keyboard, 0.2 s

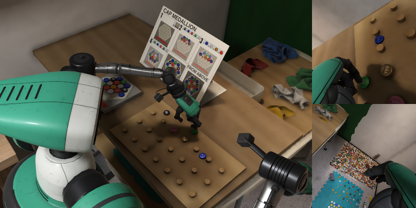R 297 689 410, 0 100 0, 82 0 57, 96, tips 15 -12 123, 21 106 124, 4 106 125, -13 107 122, -28 104 102. L 126 1017 919, -2 100 1, -82 -2 57, 23, tips 17 -20 107, 16 -73 108, 6 -43 74, -10 -40 66, -22 -39 59. Base. Camera 1914, 0 70 71, 100 0 0

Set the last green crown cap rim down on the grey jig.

L> d19 f6 s12
